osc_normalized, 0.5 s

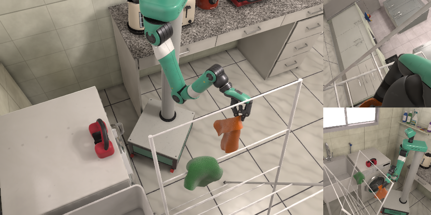R 298 535 1207, 49 31 -81, -1 94 35, 0, tips 29 38 153, 26 60 154, 9 56 79. Camera 1067 404 2288, -52 -20 -83, -37 93 0

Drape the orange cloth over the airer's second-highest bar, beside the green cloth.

[-0.012, -0.012, 0.273, -0.236, -0.360, 0.321, 1.00, 0.000, 0.000, 0.000, 0.000, 0.000, 0.000, 0.000, 0.000, 0.000]
